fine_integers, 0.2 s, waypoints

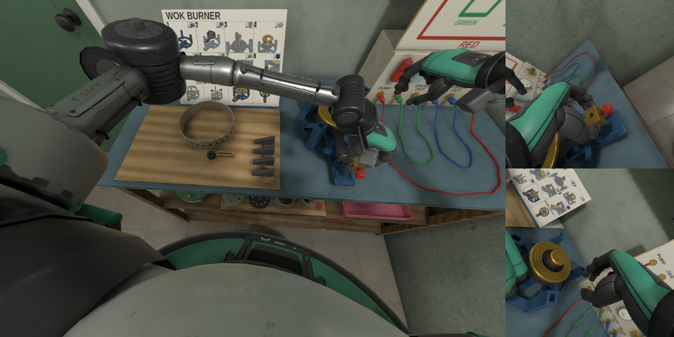R 537 -257 222, 34 -3 -94, 77 59 26, 20, tips 15 30 124, 24 65 126, 6 64 126, -10 40 66, -21 39 59. L 392 -197 117, 4 -6 -100, -22 97 -7, 31, tips 15 -24 124, 24 -69 126, 6 -70 125, -10 -42 56, -22 -42 51. Base. Head 14 57. Camera 105 17 511, 45 13 -89, 24 -97 -2
53669,-25719,22236,12859,24998,1856,1977,1471,2977,12440,2402,6461,12600,640,6446,12561,-988,4035,6578,-2146,3938,5939,39189,-19682,11723,-3472,30893,-1070,3089,1543,-2364,12428,2410,-6912,12561,604,-6995,12503,-1015,-4239,5627,-2201,-4190,5115,0,0,0,2484,9985

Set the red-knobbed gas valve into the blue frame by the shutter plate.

53649,-25700,22247,12858,24997,1855,1956,1479,2959,12444,2400,6468,12599,638,6453,12558,-992,4030,6539,-2098,3935,5949,39001,-19376,10858,-3359,31050,-802,1592,1694,-4418,11830,2214,-5737,12269,607,-6047,12203,-1058,-4179,5680,-2129,-4110,5079,3,-1,-2,2475,9980
